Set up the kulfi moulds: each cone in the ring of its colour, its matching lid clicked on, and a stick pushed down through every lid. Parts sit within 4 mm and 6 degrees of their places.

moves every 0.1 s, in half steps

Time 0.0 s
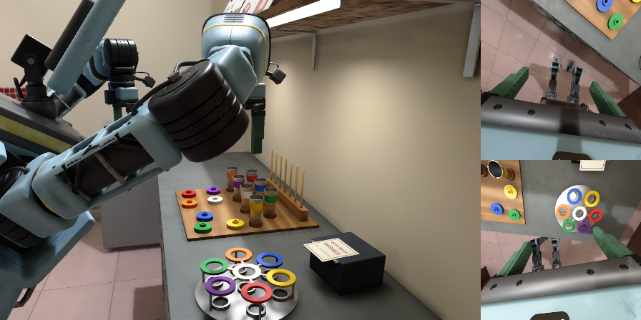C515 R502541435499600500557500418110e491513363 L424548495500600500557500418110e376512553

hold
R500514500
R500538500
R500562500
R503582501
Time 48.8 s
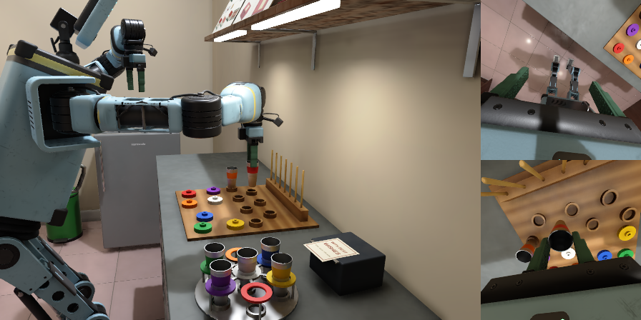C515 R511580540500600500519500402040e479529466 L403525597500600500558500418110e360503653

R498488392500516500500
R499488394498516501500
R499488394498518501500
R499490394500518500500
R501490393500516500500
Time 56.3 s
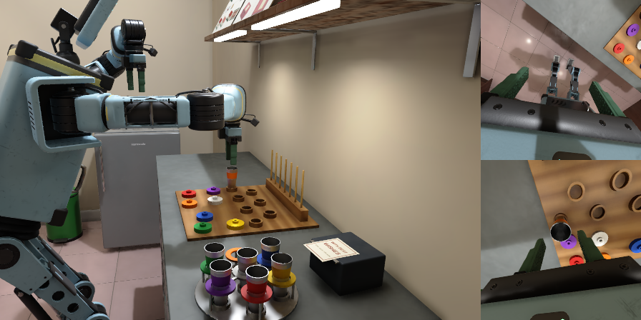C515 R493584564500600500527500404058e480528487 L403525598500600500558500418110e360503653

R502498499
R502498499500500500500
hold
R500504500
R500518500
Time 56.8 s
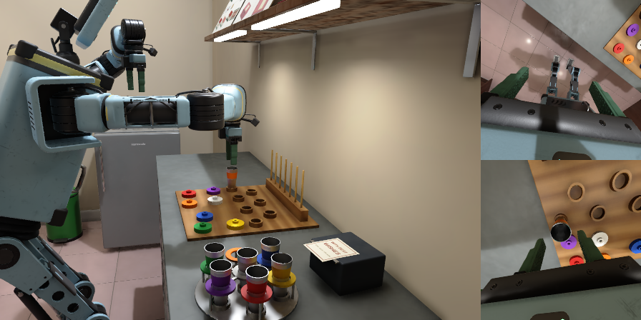C515 R493584564500600500527500404058e480528487 L403525598500600500558500418110e360503653

R502532499
R502538499
R501536502500500500460
R501522502500500500460
R498510501500500500460
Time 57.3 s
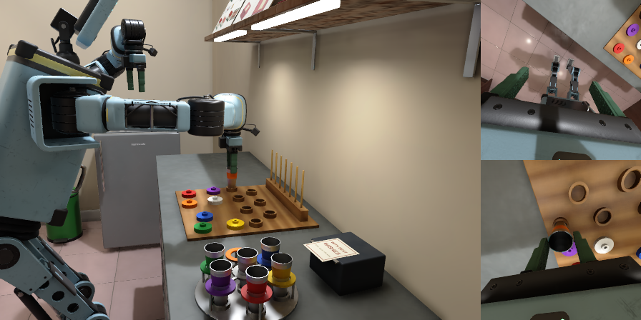C515 R494592564500600500527500404045e480532488 L403525598500600500558500418110e360503653

R500502500500500500460
R500502500500500500490
R500502500500500500490
R500502500500500500490
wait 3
R499474498
R498448494
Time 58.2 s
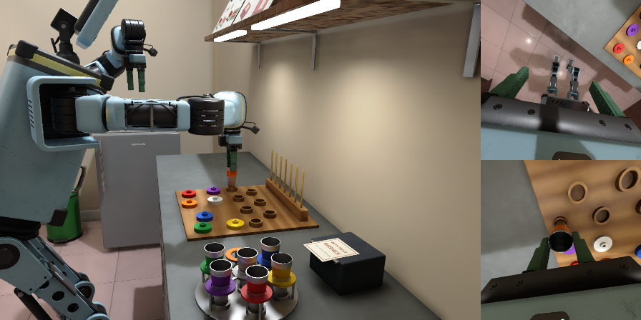C515 R493589564500600500527500404040e480531488 L403525598500600500558500418110e360503653

R502440466500506500500
R505452433500512500500
R506470409500516500500
R507484399500518500500
R507490394501520502500e486492403
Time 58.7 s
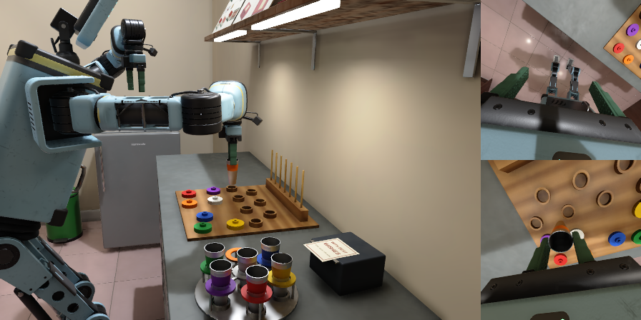C515 R495579542500600500514500401040e479527469 L403525597500600500558500418110e360503653

R508490396499520503500
R507490394498518501500
R507490394500518500500
R508490393500520500500
R508490396498520501500
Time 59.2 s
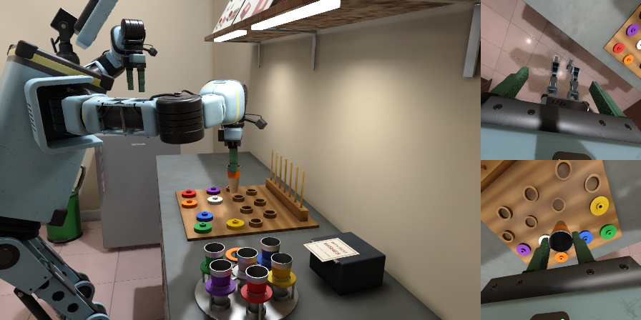C515 R497576513500600500495500400040e471527443 L403525597500600500558500418110e360503653

R508490396498520501500
R508490396500518500500
R507490394500518500500
R507490394500520500500
R507490394500520500500
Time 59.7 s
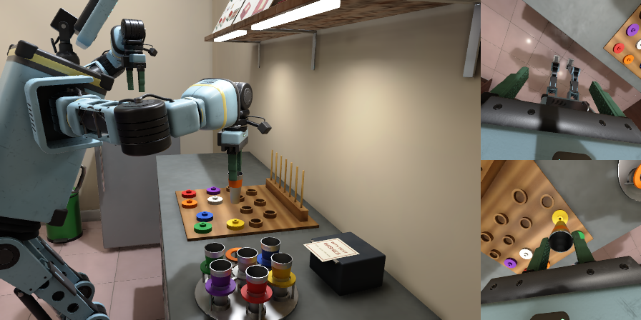C515 R499573485500600501477501403040e457528423 L403525597500600500558500418110e360503653

R508490396498518501500
R508490396498520501500
R508490396500520500500
R507490394500518500500e450508463
R507490394498518501500e455512469
